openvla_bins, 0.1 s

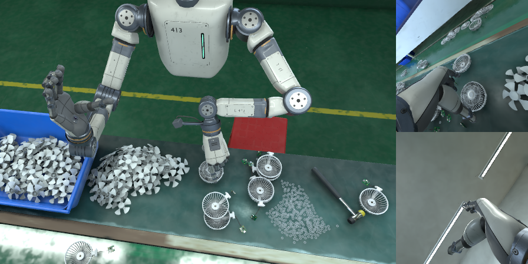R -242 -96 620, 72 -38 -58, -69 -45 -57, 96, tips 15 -12 123, 21 106 124, 4 106 126, -12 107 122, -28 104 102. L 46 113 1001, 4 51 86, -21 -84 50, 72, tips 15 12 123, 15 -106 124, 6 -43 74, -10 -40 66, -21 -39 59. Camera 1006, -5 -51 -86

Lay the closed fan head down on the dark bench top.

128 128 128 128 128 128 255 128 128 128 128 128 128 128 128 128 128 128 128 128 128 128 127 122 114 128 128 128 193 128 128 128 128 128 128 128 128 128 128 128 128 128 128 128
